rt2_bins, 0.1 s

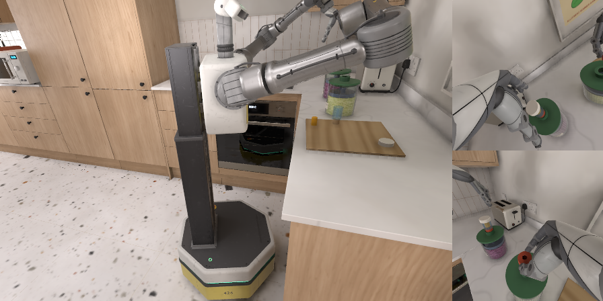R 572 72 1144, -10 56 -82, 98 17 0, 15, tips 15 28 134, 16 70 135, 7 48 68, -11 46 60. L 624 319 1204, 0 0 -100, -94 34 0, 104, tips 9 10 133, 25 -112 135, 6 -113 135, -11 -113 131. Base. Camera 46 -993 1311, -1 88 -47, 100 -2 -6

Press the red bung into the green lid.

0 128 128 128 128 128 128 254 127 128 128 128 128 128 128 128 128 128 128 128 128 128 128 128 128 128 0 128 128 128 128 128 128 128 128 128 128 128 128 128 128 128
